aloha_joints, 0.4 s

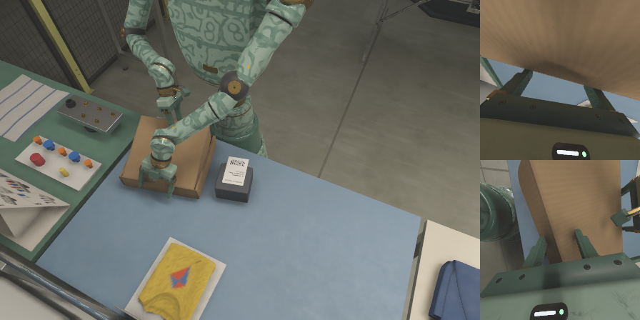R joints 7 31 -52 122 43 -90 -16, 296 -85 129, 31 28 -91, 92 16 36, 56. L joints 47 -12 -68 30 39 -51 -105, 541 -37 56, 43 -13 -89, -10 98 -19, 100. Torso joints 515. Base. Camera 900 502 1060, -49 -26 -83, -43 90 -3
[0.824, -0.202, -1.192, 0.529, 0.675, -0.897, -1.838, 0.91, 0.126, 0.547, -0.915, 2.127, 0.750, -1.572, -0.282, 0.51, 0.515, 0.000, 0.000, 0.000]

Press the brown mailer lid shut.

[0.824, -0.205, -1.193, 0.523, 0.679, -0.897, -1.848, 0.91, 0.143, 0.532, -0.916, 2.104, 0.749, -1.566, -0.292, 0.50, 0.515, 0.000, 0.000, 0.000]
